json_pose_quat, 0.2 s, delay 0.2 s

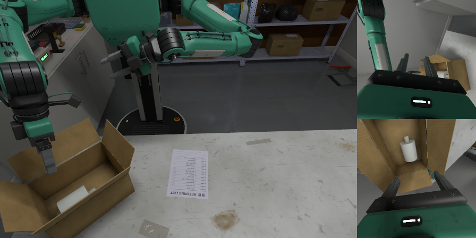R 842 -103 273, 29 -9 -95, 73 66 16, 95. L 573 25 374, 4 -94 -33, 4 33 -94, 43. Camera 1160 249 698, -73 -2 -69, 1 100 -3
{"right": {"position": [0.842, -0.103, 0.273], "rotation": [0.150, 0.410, 0.899, 0.019], "gripper": 0.095}, "left": {"position": [0.573, 0.025, 0.374], "rotation": [0.029, 0.007, 0.816, -0.577], "gripper": 0.043}}

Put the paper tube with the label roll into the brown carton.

{"done": true}
